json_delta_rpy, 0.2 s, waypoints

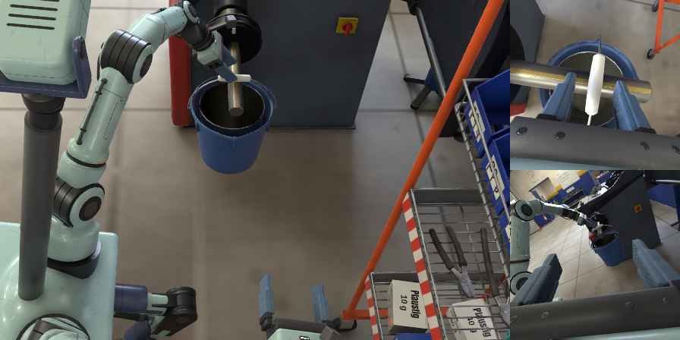R 363 -115 932, 1 100 -7, 95 -3 -31, 94. L 285 616 742, 58 1 -82, 0 -100 -2, 50. Camera 186 -622 2014, 9 58 -81, 100 -6 7

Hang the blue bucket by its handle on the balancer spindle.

{"right": {"position": {"x": 0.1, "y": 0.1, "z": 0.0}}, "left": {"position": {"x": -12.1, "y": 0.4, "z": 50.1}, "rotation": {"roll": -0.2, "pitch": 1.1, "yaw": 0.0}}}
